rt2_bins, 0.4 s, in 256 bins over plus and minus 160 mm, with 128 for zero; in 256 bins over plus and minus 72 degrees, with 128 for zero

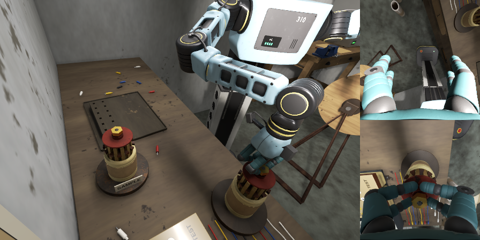R 551 -200 1012, 0 0 -100, -36 93 0, 2, tips 19 -11 106, 19 7 104, -19 19 109, -19 -20 110. L 422 151 1258, 0 0 -100, 0 -100 0, 112, tips 19 66 131, 19 -66 131, -19 -66 131, -19 66 131. Base. Camera 819 -469 1390, -76 13 -63, 7 99 11

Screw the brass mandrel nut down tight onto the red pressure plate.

0 128 128 129 128 128 124 255 128 133 124 128 119 121 128 120 121 128 137 121 128 128 128 128 128 128 0 128 128 128 128 128 128 128 128 128 128 128 128 128 128 128
